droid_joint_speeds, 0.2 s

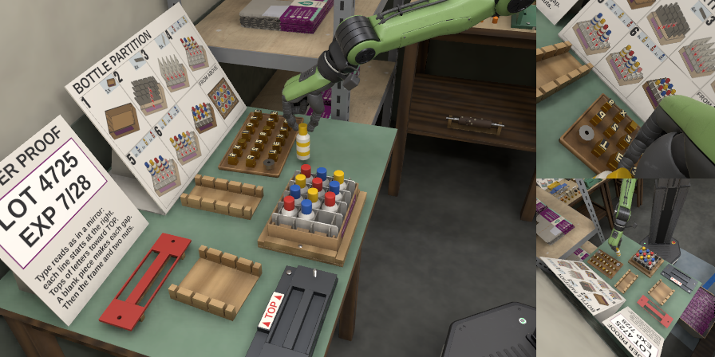R joints 3 25 76 -50 33, 477 -410 92, -5 -9 -99, 86 -51 0, 6, tips 15 31 124, 16 60 125, 7 44 66, -10 41 58. Torso joints 924. Base. Camera 808 456 688, -22 -75 -62, -95 31 -5

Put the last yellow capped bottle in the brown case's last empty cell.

[-0.06, 0.09, 0.58, -0.59, 0.17, 1.00, 0.000, 0.000, 0.000, 0.000, 0.000, 0.000, 0.000, 0.000, -0.008, 0.000, 0.003, -0.005, 0.000, 0.000, 0.000, 0.00]
